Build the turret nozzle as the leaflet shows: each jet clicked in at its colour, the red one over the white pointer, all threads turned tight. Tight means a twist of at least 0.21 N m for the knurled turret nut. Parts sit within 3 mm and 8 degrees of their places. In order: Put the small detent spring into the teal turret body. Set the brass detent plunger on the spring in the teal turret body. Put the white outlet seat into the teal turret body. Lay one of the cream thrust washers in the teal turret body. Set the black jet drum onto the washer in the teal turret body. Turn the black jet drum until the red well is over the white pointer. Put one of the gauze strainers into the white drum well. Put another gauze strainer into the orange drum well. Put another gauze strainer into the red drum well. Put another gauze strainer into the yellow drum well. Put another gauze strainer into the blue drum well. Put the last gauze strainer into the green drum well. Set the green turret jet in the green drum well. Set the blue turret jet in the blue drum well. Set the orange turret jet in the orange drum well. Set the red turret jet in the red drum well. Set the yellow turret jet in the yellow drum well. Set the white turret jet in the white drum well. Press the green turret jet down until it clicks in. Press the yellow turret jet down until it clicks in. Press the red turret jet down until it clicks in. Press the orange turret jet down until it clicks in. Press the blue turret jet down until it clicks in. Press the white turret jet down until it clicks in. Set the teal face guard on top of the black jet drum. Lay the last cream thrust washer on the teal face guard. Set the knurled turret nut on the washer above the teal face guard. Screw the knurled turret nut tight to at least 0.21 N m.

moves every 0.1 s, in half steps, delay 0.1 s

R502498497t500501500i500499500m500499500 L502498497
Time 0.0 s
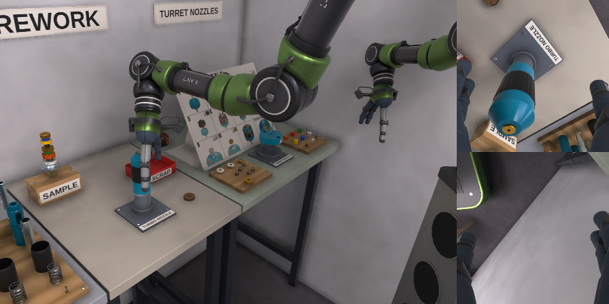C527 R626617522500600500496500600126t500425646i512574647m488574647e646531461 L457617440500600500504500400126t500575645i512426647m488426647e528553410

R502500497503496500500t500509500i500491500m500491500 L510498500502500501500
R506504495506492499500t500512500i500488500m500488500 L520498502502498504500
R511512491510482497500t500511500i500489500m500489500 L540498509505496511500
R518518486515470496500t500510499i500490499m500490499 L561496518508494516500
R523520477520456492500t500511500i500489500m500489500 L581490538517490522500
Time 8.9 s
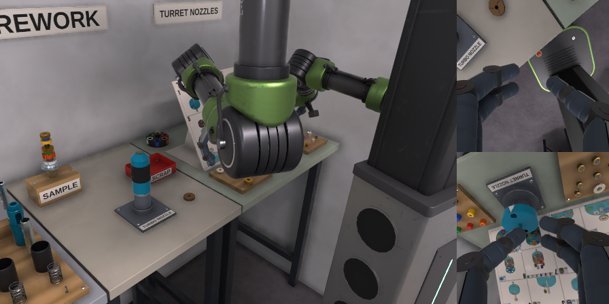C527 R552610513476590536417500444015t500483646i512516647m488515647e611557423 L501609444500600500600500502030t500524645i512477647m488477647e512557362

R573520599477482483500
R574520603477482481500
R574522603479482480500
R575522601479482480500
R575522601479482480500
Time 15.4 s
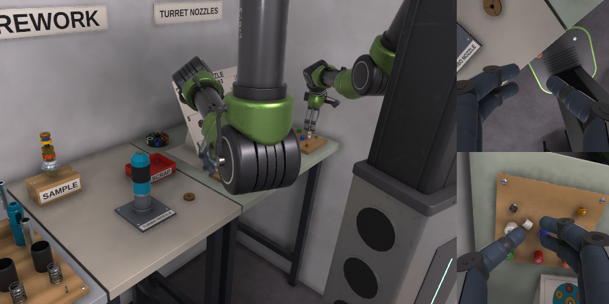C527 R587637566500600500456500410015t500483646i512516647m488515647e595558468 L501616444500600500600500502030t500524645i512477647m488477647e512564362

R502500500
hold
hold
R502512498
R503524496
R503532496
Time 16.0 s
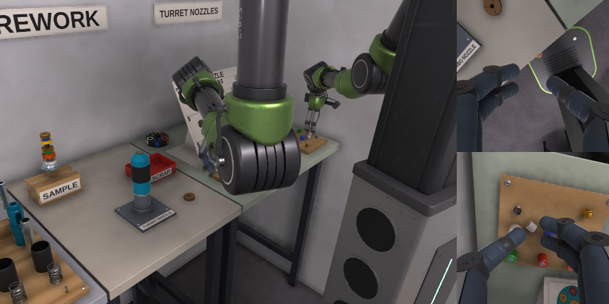C527 R588639566500600500456500410015t500483646i512516647m488515647e595558469 L501616444500600500600500502030t500524645i512477647m488477647e512564362

R500532498
R500528498
R500522498
hold
hold
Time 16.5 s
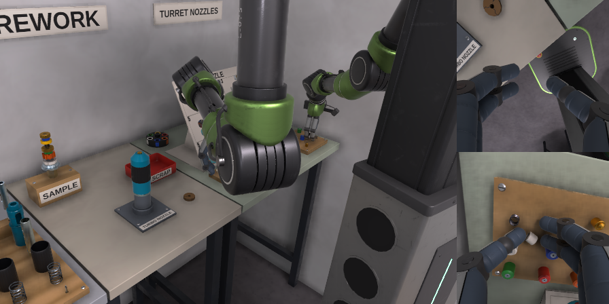C527 R588645566500600500456500410015t500484645i512516647m488515647e595556471 L501616444500600500600500502030t500524645i512477647m488477647e512564362

hold
R498500498
R498498500t500504500i500496500m500496500
Rt500505500i500495500m500495500
R498496500t500505500i500495500m500495500
Rt500503499i500497499m500497499
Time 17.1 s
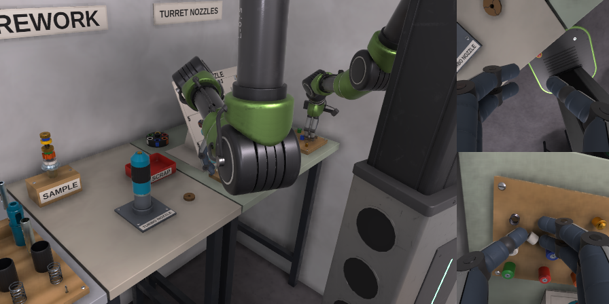C527 R588645566500600500456500410008t500487646i512512647m488512647e594556472 L501616444500600500600500502030t500524645i512477647m488477647e512564362

Rt500503499i500498499
R500498498t500504499i500497499m500496499
Rt500503499m500496499
hold
Rm500495498
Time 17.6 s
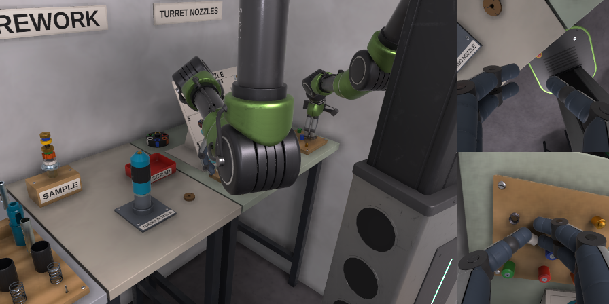C527 R587645566500600500456500410003t500490645i512508646m488512647e594556472 L501616444500600500600500502030t500524645i512477647m488477647e512564362

hold
Rt500501500m500496499
Rm500499500
Rt500499500i500501500m500501500
Rt500498500i500503500m500502500
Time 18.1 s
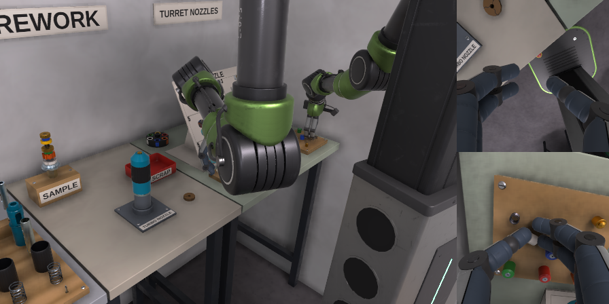C527 R588645566500600500456500410003t500490645i512508646m488512647e594556472 L501616444500600500600500502030t500524645i512477647m488477647e512564362

Rt500496500i500504500m500504500
Rt500496500i500504500m500504500
Ri500503500
hold
hold
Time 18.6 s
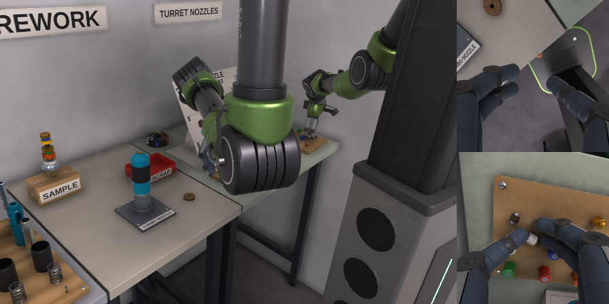C527 R588645566500600500456500410012t500485645i512512646m488516647e594556472 L501616444500600500600500502030t500524645i512477647m488477647e512564362

R498498500
R496498501i500501500
hold
hold
Rt500499500
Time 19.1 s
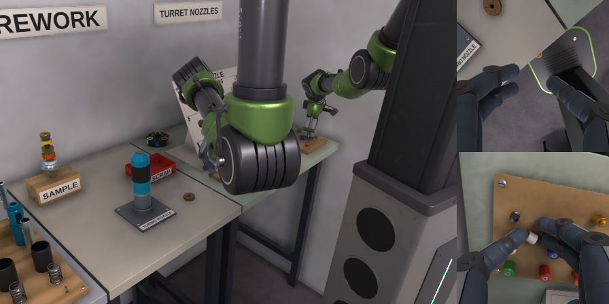C527 R587645567500600500456500410013t500485645i512514646m488517647e594556472 L501616444500600500600500502030t500524645i512477647m488477647e512564362

Rt500503501i500497501m500494500
hold
Rt500504501i500497501m500494500
Rt500503499i500498500m500497499
Rt500503498i500499499m500497498
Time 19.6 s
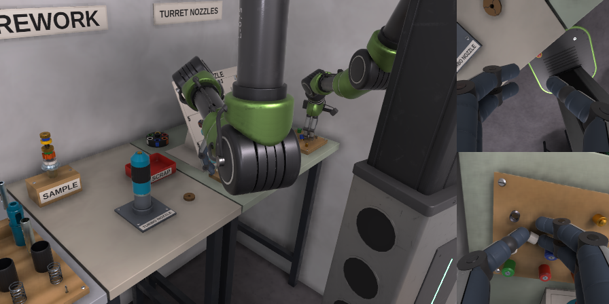C527 R587645567500600500456500410006t500488646i512511647m488512647e594556472 L501616444500600500600500502030t500524645i512477647m488477647e512564362

Rt500504498i500497499m500495498
hold
hold
R500482498
R497466495
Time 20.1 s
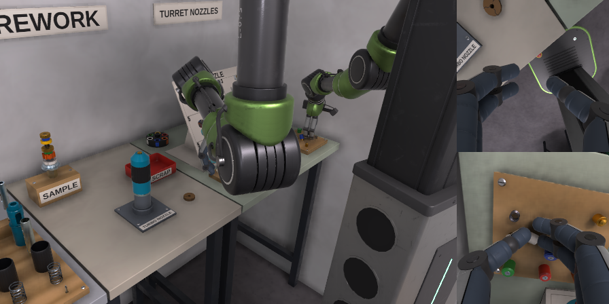C527 R587645567500600500456500410003t500489645i512508646m488512647e594556472 L501616444500600500600500502030t500524645i512477647m488477647e512564362

R487450483
R472442464t500498501i500502501m500501501
R452438442m500502501
R435438425
R423440412
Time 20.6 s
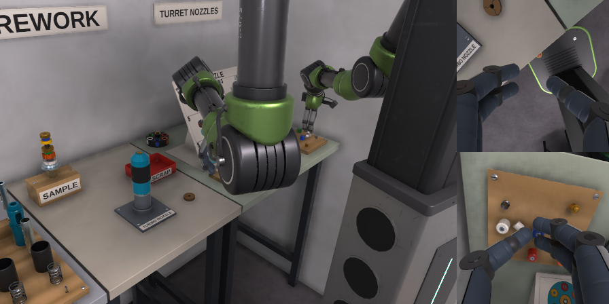C527 R581634560500600500456500410002t500490645i512509646m488509646e594561460 L501616444500600500600500502030t500524645i512477647m488477647e512564362

R420446408
R416454405
R416464405
R416478407
R421492412
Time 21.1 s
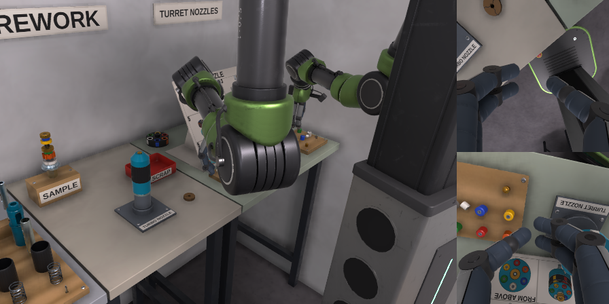C527 R564624540500600501456501410003t500489645i512510647m488509647e595564446 L501616444500600500600500502030t500524645i512477647m488477647e512564362

R434504429
R451508448
R471506470
hold
hold
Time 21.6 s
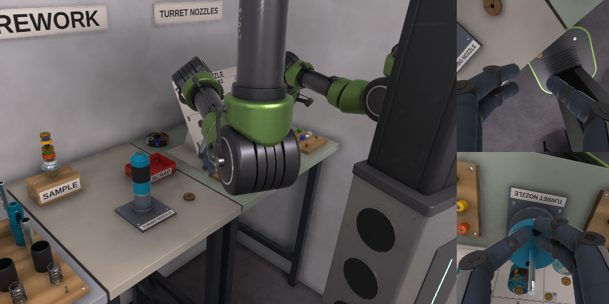C527 R552624528500600500456500410003t500489645i512510647m488509647e595564442 L501616444500600500600500502030t500524645i512477647m488477647e512564362

hold
hold
R496504501
R491508502
hold
hold
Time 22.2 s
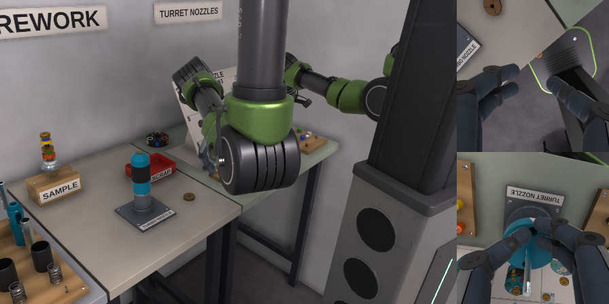C527 R551625528500600500456500410003t500489645i512510647m488509647e594564443 L501616444500600500600500502030t500524645i512477647m488477647e512564362

hold
R500500498
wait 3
R498502498
R496508497
R496510497
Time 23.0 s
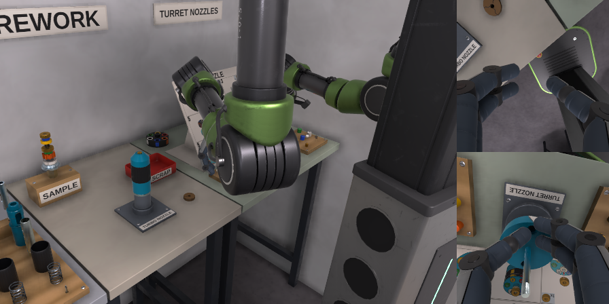C527 R550626528500600500456500410003t500489645i512510647m488509647e594564443 L501616444500600500600500502030t500524645i512477647m488477647e512564362

R498510498
R500506498
Rt500495500i500504500m500505500
R500500498t500494500i500506500m500506500
hold
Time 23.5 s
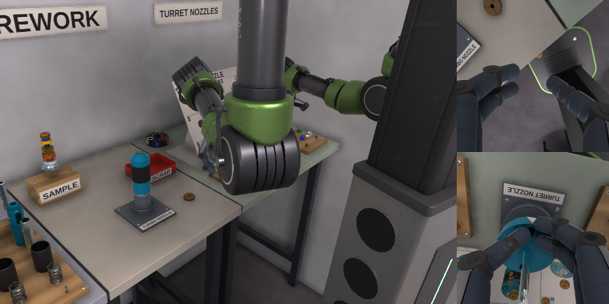C527 R550628528500600500456500410009t500486645i512512646m488512646e594564443 L501616444500600500600500502030t500524645i512477647m488477647e512564362

Rm500503500
hold
hold
R502484498
R506470501
R517466507
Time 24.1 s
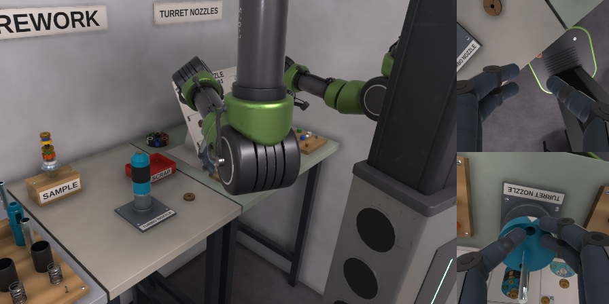C527 R550626528500600500456500410015t500483645i512515647m488515647e594564443 L501616444500600500600500502030t500524645i512477647m488477647e512564362

R532474516500502500500
R555492535500506500500
R574508550500508500500
R585520567500510500500
R590526576500510500500
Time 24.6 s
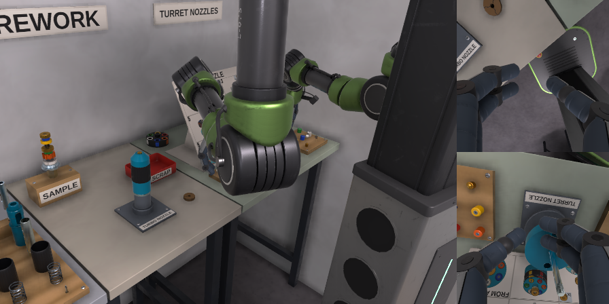C527 R562624536500600500452500412015t500483645i512515647m488515647e595564445 L501616444500600500600500502030t500524645i512477647m488477647e512564362

R589530582500510500500
R586534583500510498500
R584534585502510498500
R584534585502510498500
R580534582502510500500
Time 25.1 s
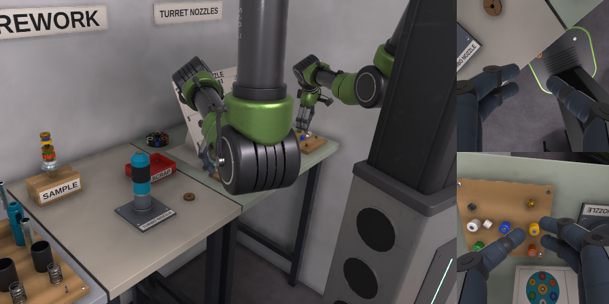C527 R578631554500600499446499416015t500483645i512515647m488515647e594562456 L501616444500600500600500503030t500524645i512477647m488477647e512564362

R576530575502510500500
R560524560
R545516543502506498500
R524508523
R511502508
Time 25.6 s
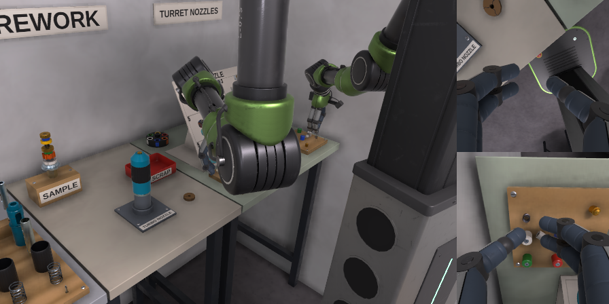C527 R592638568500600500441500419015t500483645i512515647m488515647e595556472 L501616444500600500600500502030t500524645i512477647m488477647e512564362

hold
hold
hold
R498510500
R496522499
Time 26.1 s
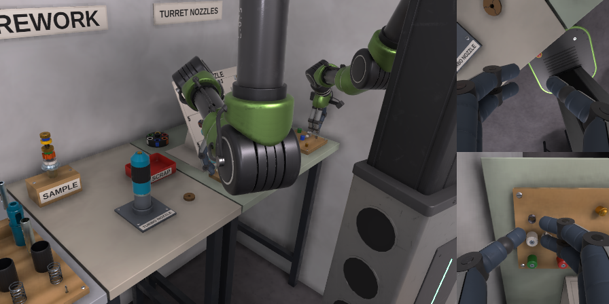C527 R593638569500600500441500419015t500483645i512515647m488515647e595556473 L501616444500600500600500502030t500524645i512477647m488477647e512564362

R498530500
R498532498
R500526498
R500518498
R500510498500500500500
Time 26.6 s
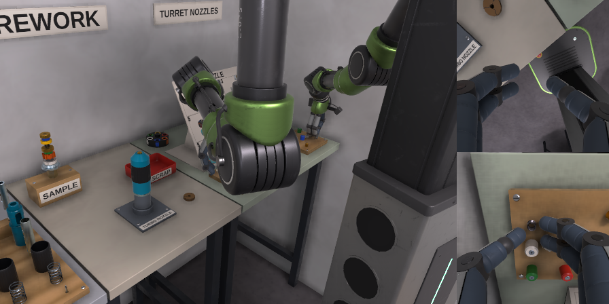C527 R592644569500600500441500419015t500483645i512515647m488515647e595554476 L501616444500600500600500502030t500524645i512477647m488477647e512564362

hold
hold
Rt500504500i500496500m500496500
Ri500495500m500495500
Rt500504500i500495500
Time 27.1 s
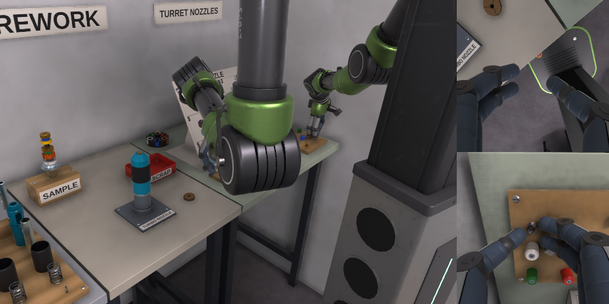C527 R592645569500600500441500419010t500486645i512513647m488513647e595554477 L501616444500600500600500502030t500524645i512477647m488477647e512564362

Rt500501500i500498500m500499500
Rt500503499i500498499m500498499
Ri500498499m500498499
Rt500503499
Ri500498499
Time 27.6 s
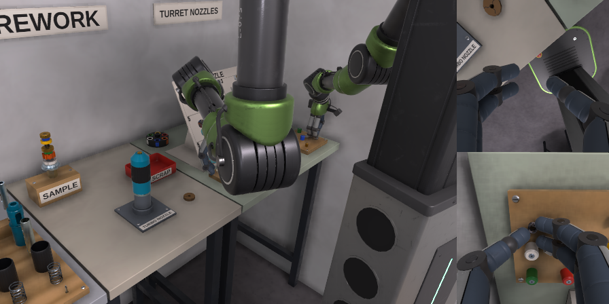C527 R592645569500600500441500419005t500488645i512511646m488510646e595554477 L501616444500600500600500502030t500524645i512477647m488477647e512564362

hold
hold
R499482496
R495466495
R479452490500504500500
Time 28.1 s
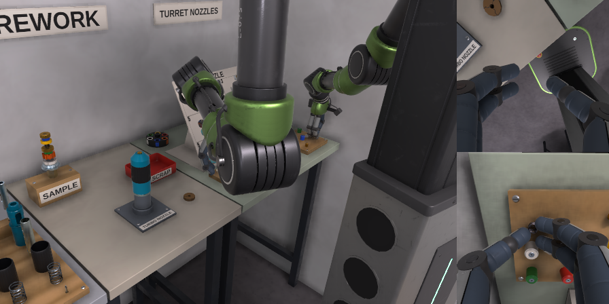C527 R592644569500600500441500419004t500489645i512511646m488509646e595554476 L501616444500600500600500502030t500524645i512477647m488477647e512564362

R459446482500508500500
R430444473500514500500
R407448462500520500500
R394450458500522500500
R388454455500524500500
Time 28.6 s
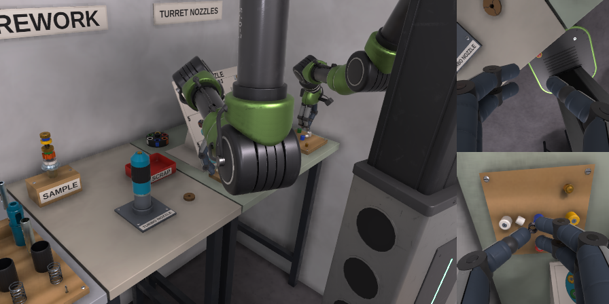C527 R577632563500600500432500426004t500489645i512511646m488509646e590557469 L501616444500600500600500502030t500524645i512477647m488477647e512564362

R387456452500524500500
R387460450498524500500
R388466447498524500500
R389474441498526502500
R396486434500526502500
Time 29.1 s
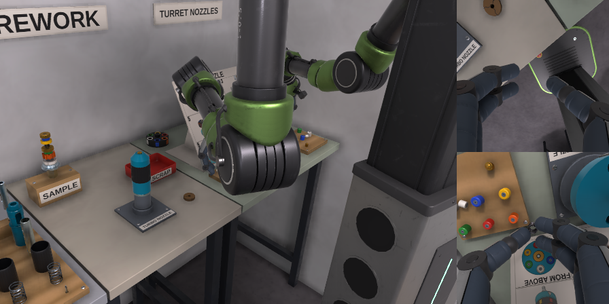C527 R552624552500600500420500440004t500489645i512511646m488509646e582556467 L501616444500600500600500502030t500524645i512477647m488477647e512564362

R407496434500524502500
R427504442500518500500
R449506456498514500500
R473506473
hold
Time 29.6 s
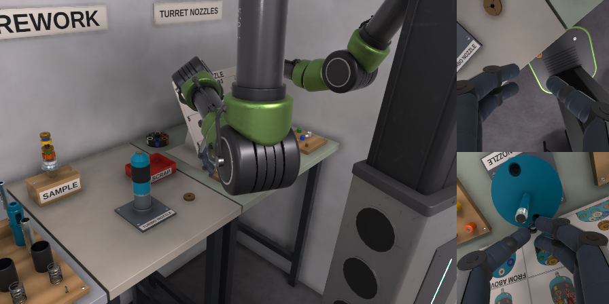C527 R537624540500600500413501452004t500489645i512511646m488509646e576555465 L501616444500600500600500502030t500524645i512477647m488477647e512564362

hold
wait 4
R502498498
hold
hold
R504506499
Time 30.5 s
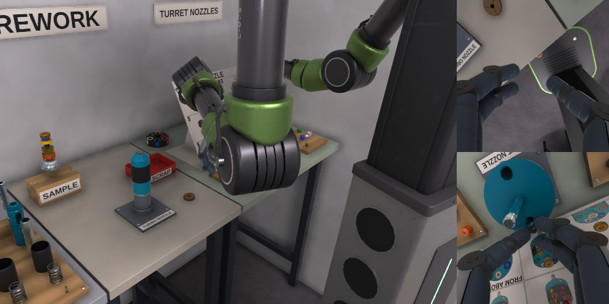C527 R537625540500600500412500452004t500489645i512511646m488509646e576555465 L501616444500600500600500502030t500524645i512477647m488477647e512564362

R504512499
R504516499
R502514500502500500500
hold
Rt500501500
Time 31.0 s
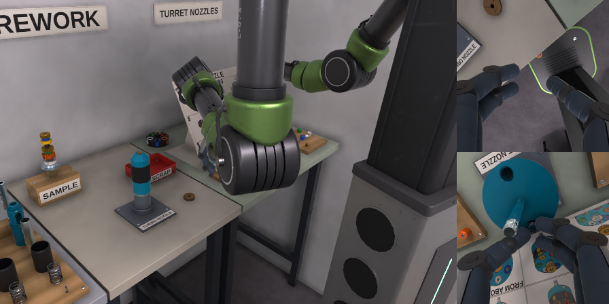C527 R538627540500600500412500452004t500489645i512511646m488509646e576555465 L501616444500600500600500502030t500524645i512477647m488477647e512564362

Ri500499500
Rt500499500i500501500m500501500
Rt500498500i500502500m500503500
Rt500497500i500503500m500504500
hold
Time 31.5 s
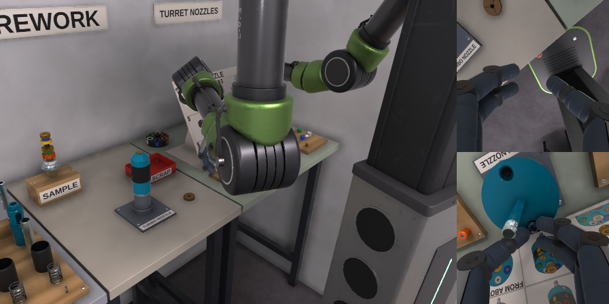C527 R538628540500600500412500452008t500487645i512513646m488512646e576555465 L501616444500600500600500502030t500524645i512477647m488477647e512564362

Rt500498500i500502500m500503500
Rt500498500m500502501
Ri500501500m500502501
hold
Rt500499500
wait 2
R500484498
R504470501
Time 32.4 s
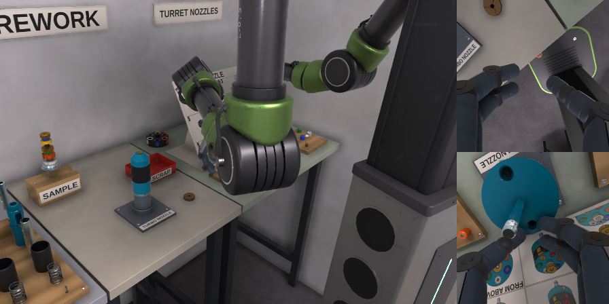C527 R538627540500600500412500452014t500484645i512515646m488515647e576555465 L501616444500600500600500502030t500524645i512477647m488477647e512564362

R515464509
R529470520
R551486534
R573502544500498500500
R592520544500496500500
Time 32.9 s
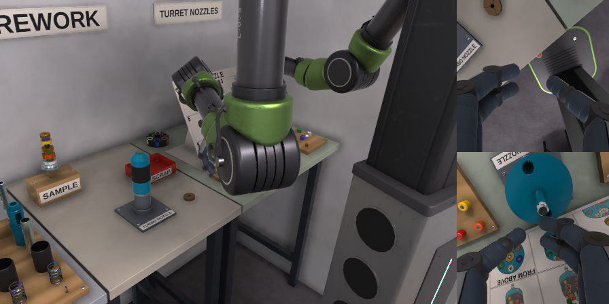C527 R545622546500600500413500452014t500484645i512515646m488515647e579556467 L501616444500600500600500502030t500524645i512477647m488477647e512564362

R606532534500494500500
R610542519500492500500
R611546506500492500500
R606548497502492500500
R597546494502494500500
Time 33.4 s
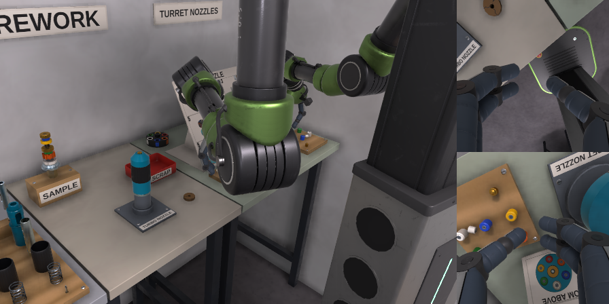C527 R568631551500600499415499447014t500484645i512515646m488515647e588559464 L501616444500600500600500502030t500524645i512477647m488477647e512564362

R576538494502494498500
R556528494
R531514496
R515506497
hold
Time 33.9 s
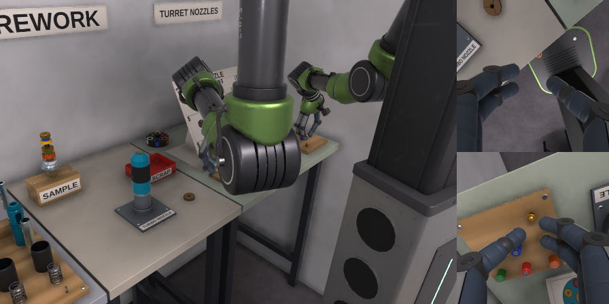C527 R580637550500600500417500445014t500484645i512515646m488515647e592560461 L501616444500600500600500503030t500524645i512477647m488477647e512564362

hold
hold
R498510498
R498522498
R498530498500498500500
R500532498
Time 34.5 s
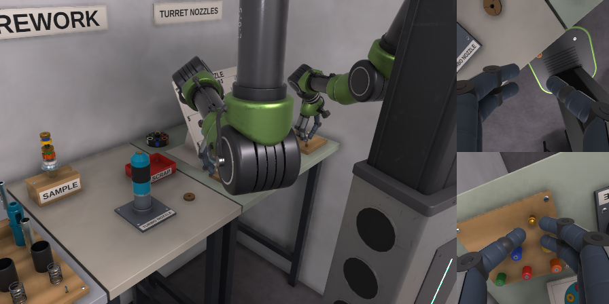C527 R580641550500600500417500444014t500484645i512515646m488515647e592560462 L501616444500600500600500502030t500524645i512477647m488477647e512564362

R500528498
R500520498
hold
hold
hold
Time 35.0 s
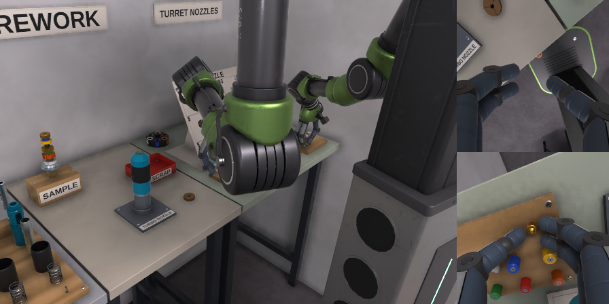C527 R580645550500600500417500444014t500484645i512515646m488515647e591559463 L501616444500600500600500502030t500524645i512477647m488477647e512564362

Rt500503500i500496500m500496500
Rt500504500i500495500m500495500
Rt500504500i500495500m500495500
Rt500499500i500499500m500499500
Rt500503499i500497499m500498499
Rm500498499
hold
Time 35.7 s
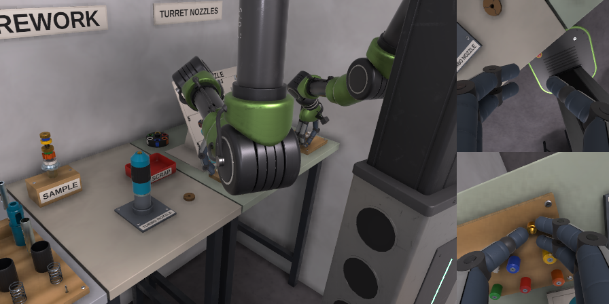C527 R580645550500600500417500444006t500487645i512511646m488510646e591559463 L501616444500600500600500502030t500524645i512477647m488477647e512564362

hold
Rt500501500i500499500
Rt500499500i500499500m500501500
Rt500498500i500502500m500502500
Rt500497500i500503500m500504500
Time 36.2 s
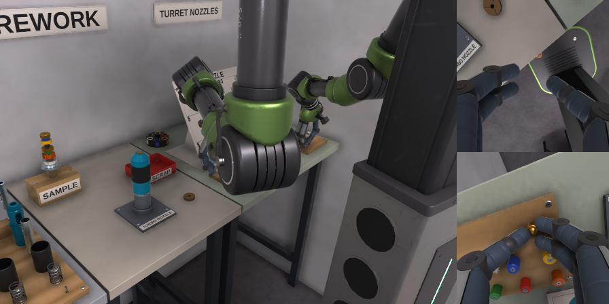C527 R580645550500600500417500444006t500487645i512511647m488509646e591559463 L501616444500600500600500502030t500524645i512477647m488477647e512564362

Rt500497500i500503500m500504500
Rt500498500i500503500m500504500
Rm500503501
Ri500502500
R501500496t500499501m500502501
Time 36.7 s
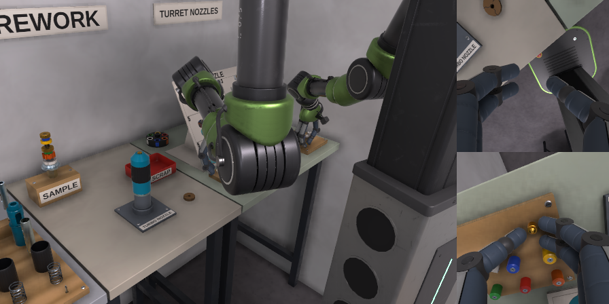C527 R580645550500600500417500444014t500484645i512515647m488515647e591559463 L501616444500600500600500502030t500524645i512477647m488477647e512564362

R501500494m500501500
R501498492
hold
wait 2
Rt500505500i500495500m500496500
Rt500506500m500495500
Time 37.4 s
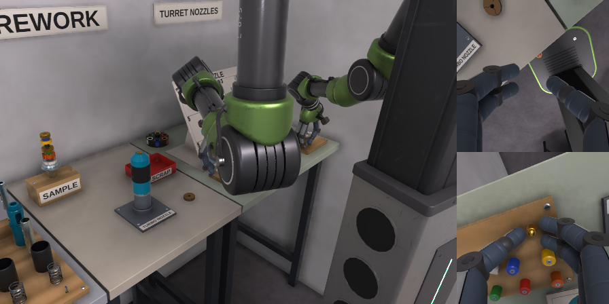C527 R580645549500600500417500444015t500483646i512516647m488515646e592560462 L501616444500600500600500502030t500524645i512477647m488477647e512564362

Ri500495500
Rt500503498i500498499m500498499
Rt500504498i500496499m500497499
hold
hold
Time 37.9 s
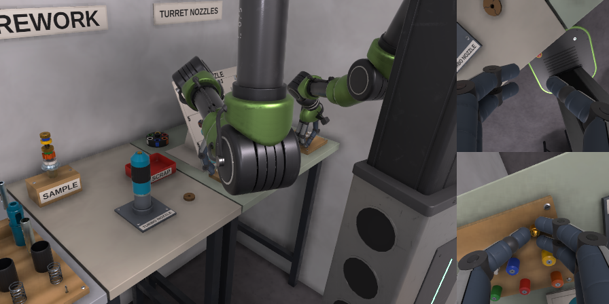C527 R580645549500600500417500444003t500490645i512511647m488510646e592560462 L501616444500600500600500502030t500524645i512477647m488477647e512564362

R500484498t500502500
R498468500
R484452499500502500500
R465444500
R438440503500504500500
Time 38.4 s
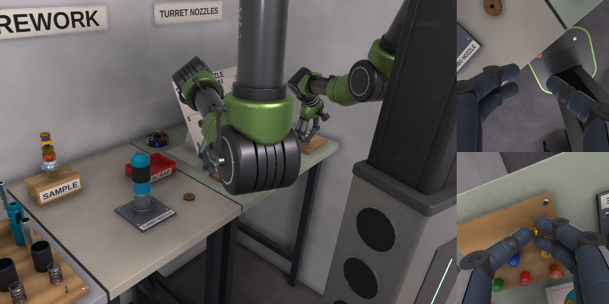C527 R578639550500600500417500444002t500490645i512511647m488509645e591560461 L501616444500600500600500502030t500524645i512477647m488477647e512564362

R416438503500506500500
R400440502500508500500
R392444498500508500500
R392452490500508502500
R393460482500506502500
